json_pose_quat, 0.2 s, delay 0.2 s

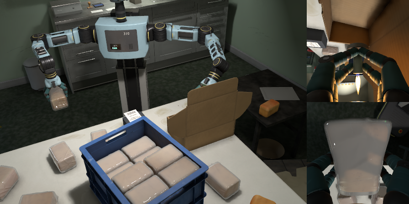R 440 -347 191, -8 -4 -100, -48 88 0, 74, tips 19 -43 131, 19 47 131, -19 47 131, -19 -46 131. L 530 453 207, 53 -51 -68, 70 72 1, 0, tips 18 8 129, 19 -6 127, -19 -15 130, -19 15 131. Base. Camera 1767 349 1064, -82 -9 -57, -7 100 -6
{"right": {"position": [0.440, -0.347, 0.191], "rotation": [0.041, 0.248, -0.968, 0.010], "gripper": 0.074, "thumb": [0.019, -0.043, 0.131], "index": [0.019, 0.047, 0.131], "middle": [-0.019, 0.047, 0.131], "ring": [-0.019, -0.046, 0.131]}, "left": {"position": [0.530, 0.453, 0.207], "rotation": [0.370, 0.345, 0.850, -0.147], "gripper": 0.000, "thumb": [0.018, 0.008, 0.129], "index": [0.019, -0.006, 0.127], "middle": [-0.019, -0.015, 0.130], "ring": [-0.019, 0.015, 0.131]}, "base": [0.000, 0.000, 0.000]}

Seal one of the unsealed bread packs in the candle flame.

{"right": {"position": [0.439, -0.346, 0.192], "gripper": 0.059, "thumb": [0.019, -0.039, 0.131], "index": [0.019, 0.042, 0.131], "middle": [-0.019, 0.041, 0.132], "ring": [-0.019, -0.041, 0.131]}, "left": {"position": [0.530, 0.454, 0.207], "rotation": [0.370, 0.345, 0.850, -0.148], "thumb": [0.018, 0.007, 0.128], "index": [0.019, -0.005, 0.126], "middle": [-0.019, -0.003, 0.126], "ring": [-0.019, 0.004, 0.126]}, "base": [0.003, -0.015, -0.008]}
